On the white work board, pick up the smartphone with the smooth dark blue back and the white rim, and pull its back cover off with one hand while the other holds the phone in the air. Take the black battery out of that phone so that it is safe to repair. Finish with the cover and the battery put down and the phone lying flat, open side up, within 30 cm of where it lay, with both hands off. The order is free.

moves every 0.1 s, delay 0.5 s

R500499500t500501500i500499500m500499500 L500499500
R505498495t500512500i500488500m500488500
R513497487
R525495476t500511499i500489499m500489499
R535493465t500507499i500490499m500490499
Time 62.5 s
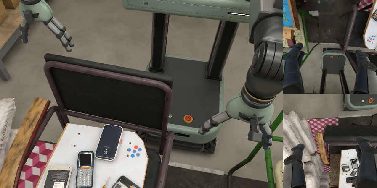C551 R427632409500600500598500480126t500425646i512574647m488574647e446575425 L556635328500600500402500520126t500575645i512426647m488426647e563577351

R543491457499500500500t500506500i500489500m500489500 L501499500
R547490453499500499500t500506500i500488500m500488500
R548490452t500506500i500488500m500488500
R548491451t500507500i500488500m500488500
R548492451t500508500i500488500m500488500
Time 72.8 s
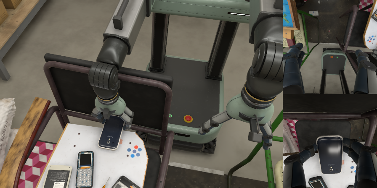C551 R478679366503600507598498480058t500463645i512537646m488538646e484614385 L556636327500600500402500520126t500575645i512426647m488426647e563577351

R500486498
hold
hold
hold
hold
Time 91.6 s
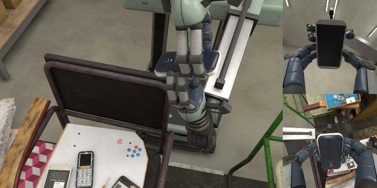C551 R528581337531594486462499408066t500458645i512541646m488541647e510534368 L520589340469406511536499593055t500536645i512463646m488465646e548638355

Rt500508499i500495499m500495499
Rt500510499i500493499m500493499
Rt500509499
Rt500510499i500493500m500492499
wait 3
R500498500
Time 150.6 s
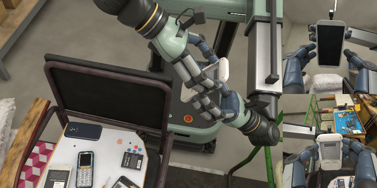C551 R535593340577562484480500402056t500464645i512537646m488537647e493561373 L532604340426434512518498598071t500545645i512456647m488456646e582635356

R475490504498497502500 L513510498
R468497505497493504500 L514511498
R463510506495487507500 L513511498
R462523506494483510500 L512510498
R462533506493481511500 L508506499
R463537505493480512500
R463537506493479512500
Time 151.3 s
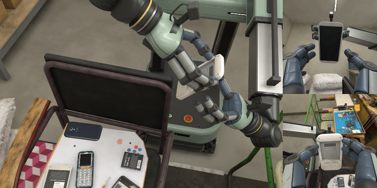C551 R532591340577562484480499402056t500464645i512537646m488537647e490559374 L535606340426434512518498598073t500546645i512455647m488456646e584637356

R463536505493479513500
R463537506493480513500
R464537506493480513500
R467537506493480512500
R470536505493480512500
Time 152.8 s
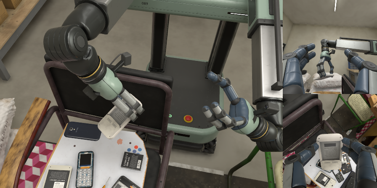C551 R490633348539592511563482424056t500464645i512537646m488537647e475579365 L539609339425434512518498598073t500546645i512455647m488456646e587640355

R491539504492480512500
R491541504493482511500
R493541503495486508500
R496540502496491506500
R498537501
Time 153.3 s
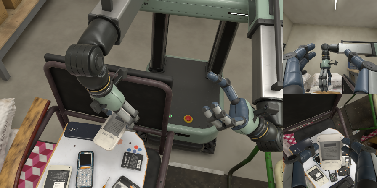C551 R484649349519598509585488448056t500464645i512537646m488537647e480590368 L539609339425434512518498598073t500546645i512455647m488456646e587640355

R500533501
R500525501
R500517501500500500500
R500510500
R500506500
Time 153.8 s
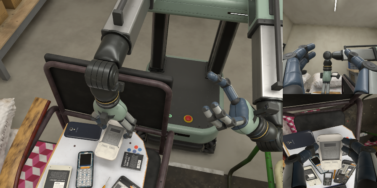C551 R481667351504600503595498470056t500464645i512537646m488537647e485603372 L539609339425434512518498598073t500546645i512455647m488456646e587640355

R500503500
hold
hold
R500500500 L500500500
R500501500t500519496i500484498m500484498
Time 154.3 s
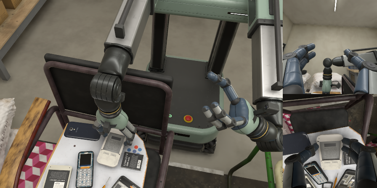C551 R480677351502600503596498471056t500464645i512537646m488537647e486612373 L539609339425434512518498598073t500546645i512455647m488456646e587640355

Rt500506499i500495499m500495499
Rt500499500i500501500m500501500
Rt500497500i500503500m500503500
Rt500496500i500504500m500505500
Rm500504500
Rt500497500
Rt500497500m500503500
Rt500497500
R500499500t500497500
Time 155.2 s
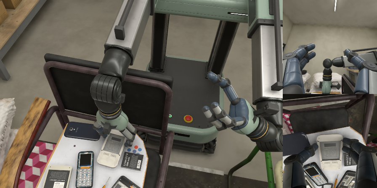C551 R480678351502600502596499471060t500462645i512539646m488539646e486613373 L539610339426434512518498598073t500546645i512455647m488456646e587640355

R500498500m500503501
R500493500t500498501
R500487501t500500501
R499478501m500498500
R498468501
R496455501
R494443501
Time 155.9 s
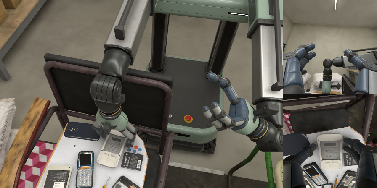C551 R480678351502600502596498471068t500457645i512542646m488543647e486613373 L539610339426434512518498598073t500546645i512455647m488456646e587640355

R492435502m500499500
R492431502
R492432502
R493436502
R494448502
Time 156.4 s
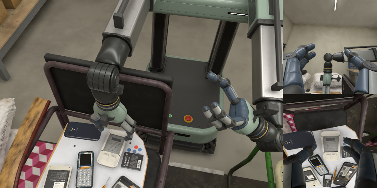C551 R480666351502600502596498471067t500458646i512542646m488543647e485605373 L539610339426434512518498598073t500546645i512455647m488456646e587640355

R496461501
R497478501
R499490500
hold
R500498500
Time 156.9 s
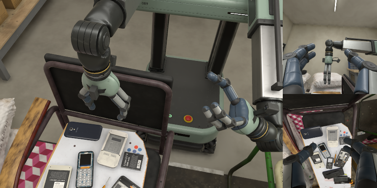C551 R476639352502600502596498471067t500458646i512542646m488542647e483582374 L539610339426434512518498598073t500546645i512455647m488456646e587640355

hold
hold
hold
hold
hold
hold
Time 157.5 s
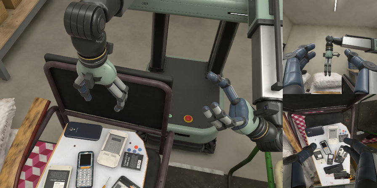C551 R476631352502600502596498471067t500458646i512542646m488542647e482574374 L539610339426434512518498598073t500546645i512455647m488456646e587640355

hold
hold
hold
hold
hold
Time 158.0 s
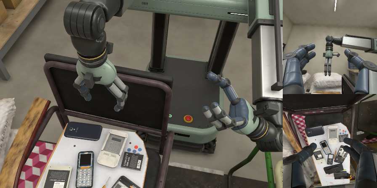C551 R475631352502600503596498471067t500458646i512542646m488542647e482574374 L539610339426434512518498598073t500546645i512455647m488456646e587640355

hold
hold
hold
hold
hold
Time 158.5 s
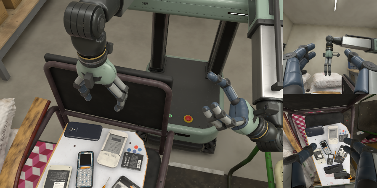C551 R475631352502600503596498471067t500458646i512542646m488542647e482574374 L539610339426434512518498598073t500546645i512455647m488456646e587640355

done
